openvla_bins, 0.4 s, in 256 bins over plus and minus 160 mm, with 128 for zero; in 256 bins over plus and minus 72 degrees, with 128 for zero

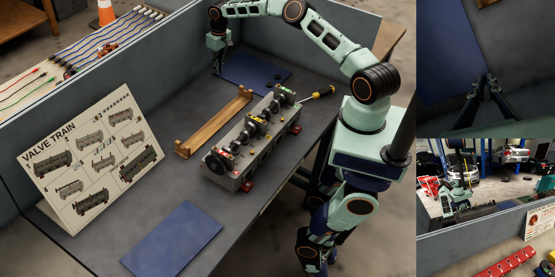R 44 -306 1841, 0 70 71, -69 52 -51, 10. Base. Camera 1140, 0 -70 -72

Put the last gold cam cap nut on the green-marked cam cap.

128 124 123 128 128 128 0 128 128 128
